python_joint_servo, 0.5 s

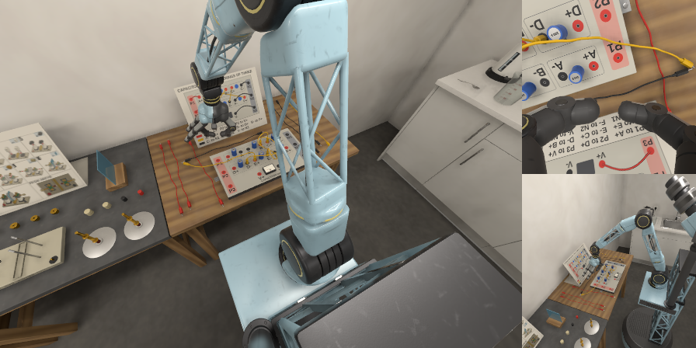R joints -1 20 6 114 1 43 -64, 641 80 177, 4 5 -100, 33 94 6, 18, tips 0 -22 158, 30 125 157, 0 20 160, -30 124 158. Torso joints 509. Base. Camera 4 173 789, 51 -24 -83, -43 -90 0
arm.servo_j([-0.020, 0.352, 0.112, 1.990, 0.009, 0.753, -1.112])
arm.gripper.move(0.018)
arm.move_thumb(0.000, -0.022, 0.158)
arm.move_index(0.030, 0.125, 0.157)
arm.move_middle(0.000, 0.020, 0.160)
arm.move_ring(-0.030, 0.124, 0.158)
torso.move(0.509)
base.move(0.000, 0.000, 0.000)

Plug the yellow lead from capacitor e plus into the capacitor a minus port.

arm.servo_j([-0.042, 0.530, 0.298, 1.929, -0.136, 0.584, -1.535])
arm.move_ring(-0.030, 0.125, 0.157)
